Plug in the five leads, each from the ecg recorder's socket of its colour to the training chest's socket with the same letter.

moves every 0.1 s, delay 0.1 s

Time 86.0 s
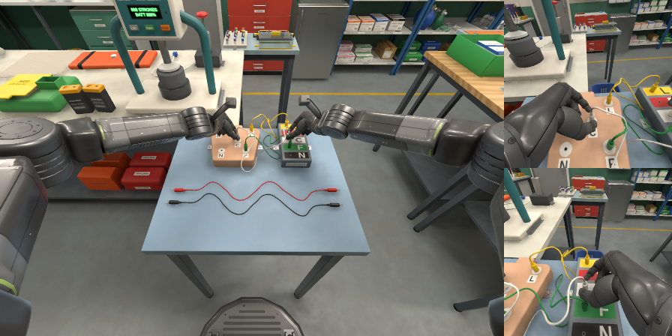C550 R532621393446583515525499597008t515530624i516563626m507543572r490540563l479540557e600558304 L485621391552584518527504404008t515470624i515436625m507458572r490460564l478460557e410560307 E500549

Rm500500502r500500502l500500502 Lm500499501l500500502
Rt499502500i500496500r500499502l500500501 L500499499t500498500i500503500l501501502
Rt500504500i501494500l500500501 Lt500496500i500505500
Rt500504500i501494500 L501499500i500505500
Rt500504500i501494500 Lt500496500i501505500
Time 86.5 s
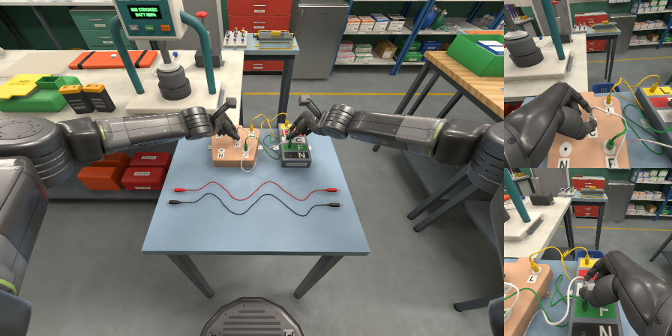C550 R532621393446583515525499597004t515533624i516559626m507543574r490540566l478539560e600558304 L485621391552584518527504404004t515467624i515440626m507456574r490460566l479461560e410561307 E500549

Rt500499500 L500499499t500497500i501505500
R501500499t501513496i502485494m500500499r500500499l500500499 L499500498t500496499i501506498
R502502499t503527489i505473486m500500497r500500497l501500497 L499502498t502482493i503519491m500500498r500500498l500499498
R502506498t505537482i507466479 L499506498t504469485i506530483m500500497r500500497l500500497
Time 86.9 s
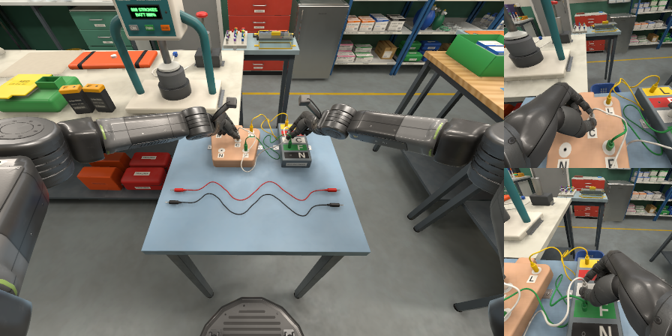C550 R532621393446583515525499597002t515533624i516556626m507543574r490540566l478539560e600558304 L485621391552583518527504404002t515466624i516443626m507456574r490460566l479461560e410561307 E500549

R502509497i507468481m500500497r500500497l501501497 L498509497t505465482i507533481m500500497
R502512497t505537482i507468481m500500497r500500497l501501497 L498511497m500500497r500500497l501500497
R502515498m500500497r500500497 L499513498m500500497r500500497
R502516498t504535482i507467480m500500497r500500497l500500498 L499514498t503467483m500500497l501499498
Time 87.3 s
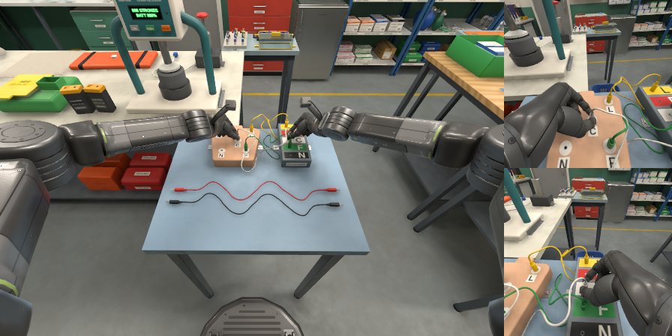C550 R532622394445582516525498597000t516535624i517554625m507543570r490540561l479540555e601559305 L485622392553583519527505404000t517463623i516444625m507456570r490460562l479461556e410563308 E500549

L500514498m500500497r500500497l500500498
Rm500500497r500501497l500500498
R501513497 L501508498t501468484i507533481m500500497r500499497l500500498
R500509498i507466480m500500497l500501498 L502505499
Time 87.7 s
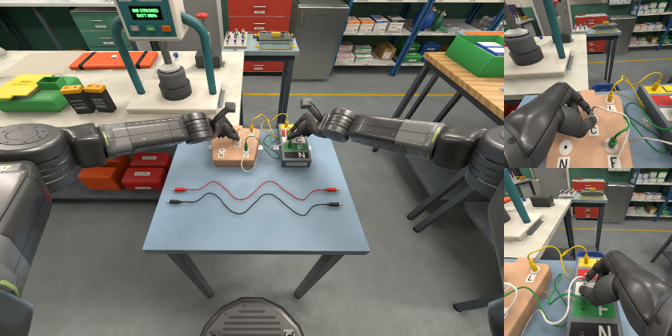C550 R532622394445582516525497597000t517535624i517555625m507543566r491540558l479540553e601560305 L484623392553583519527505404000t518463623i516444625m507456567r490460559l479461553e410563308 E500549

R500505499 L502500499m500500497r500499498l500499498e504494503
R499502500m500501498r499501499 L502498500
R499501500 L503497500m500499498r499499499l500499499
Rm500501499r499501499l500501499 L502497499
